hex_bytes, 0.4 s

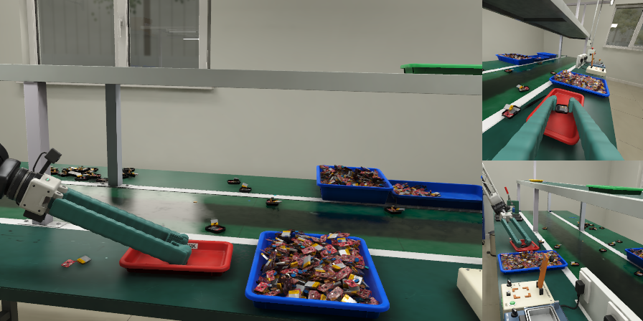R -126 353 884, 88 44 18, 20 0 -98, 43. Camera 1136, 0 18 98, 100 -3 0

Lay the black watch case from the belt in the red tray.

8097FF7F880681A80CB0D
